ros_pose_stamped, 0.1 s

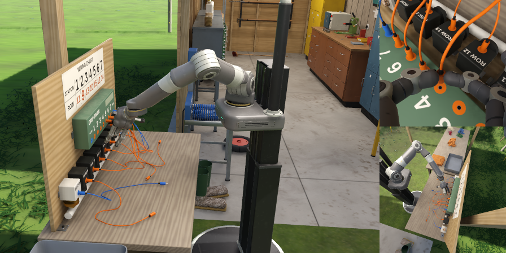R 680 -89 268, 40 -69 -60, 15 69 -71, 6, tips 0 -18 159, 30 94 176, 0 11 161, -30 94 176. Base. Camera 589 1739 1005, -15 -91 -38, -99 15 3
pose: {position: {x: 0.6798, y: -0.0891, z: 0.2683}, orientation: {x: -0.012, y: 0.893, z: -0.392, w: 0.221}}
gripper: {position: 0.0057}
thumb: {thumb_x: 0.0000, thumb_y: -0.0176, thumb_z: 0.1587}
index: {index_x: 0.0303, index_y: 0.0943, index_z: 0.1764}
middle: {middle_x: 0.0000, middle_y: 0.0114, middle_z: 0.1610}
ring: {ring_x: -0.0303, ring_y: 0.0942, ring_z: 0.1761}
base: {forward: 0.0000, left: 0.0000, turn_left: 0.000}

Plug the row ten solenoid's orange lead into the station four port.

pose: {position: {x: 0.6947, y: -0.0901, z: 0.2701}, orientation: {x: -0.011, y: 0.895, z: -0.391, w: 0.214}}
gripper: {position: 0.0000}
thumb: {thumb_x: 0.0000, thumb_y: -0.0066, thumb_z: 0.1516}
index: {index_x: 0.0303, index_y: 0.0935, index_z: 0.1768}
middle: {middle_x: 0.0000, middle_y: -0.0066, middle_z: 0.1490}
ring: {ring_x: -0.0303, ring_y: 0.0951, ring_z: 0.1760}
